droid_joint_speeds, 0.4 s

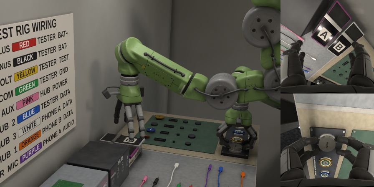R joints -63 -28 33 111 113 156 148, 198 37 825, 0 0 -100, 89 46 0, 46, tips 18 -31 131, 18 31 131, -18 30 130, -18 -30 130. L joints 24 -24 86 53 115 154 -118, 434 358 932, 1 0 -100, 88 -48 1, 126, tips 18 74 147, 18 -74 147, -18 -74 147, -18 74 147. Torso joints 700. Base. Camera -363 1279 1412, 61 -74 -29, -77 -64 2

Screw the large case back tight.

[-0.01, -0.21, 0.36, -0.24, 0.20, -0.24, -1.74, 0.63, 0.000, 0.000, 0.000, 0.000, 0.000, 0.000, 0.000, 0.000, 0.000, 0.000, 0.000, 0.000, 0.00, 0.00, 0.00, 0.00, 0.00, 0.00, 0.00, 0.00, 0.000, 0.000, 0.000, 0.000, 0.000, 0.000, 0.000, 0.000, 0.000, 0.000, 0.000, 0.000, 0.000, 0.000, 0.000, 0.000]
